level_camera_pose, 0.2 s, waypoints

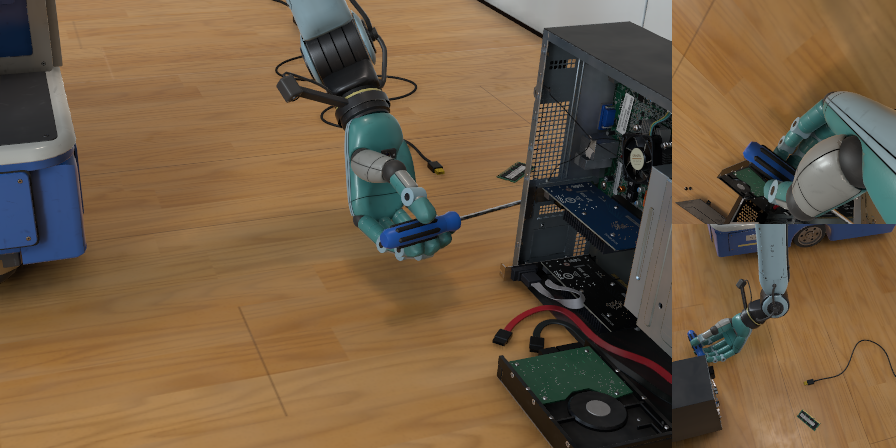R 103 482 893, 51 3 -86, -9 100 -2, 18, tips 19 38 148, 25 75 149, 5 74 149, -14 72 145, -33 70 130. Camera 573, 1 47 88, 100 -3 0
R526620473551503414491600498018t500500500i500500500m500500500r500500500l500500500

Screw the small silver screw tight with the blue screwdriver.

R526620473551504414491600499003t500513496i499491497m500495498r500497499
